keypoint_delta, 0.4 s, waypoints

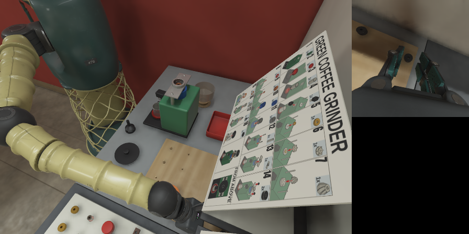R 114 666 115, 70 68 -20, -28 0 -96, 40. Camera 1491, -1 75 66, 100 2 0

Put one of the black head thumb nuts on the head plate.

R530525494
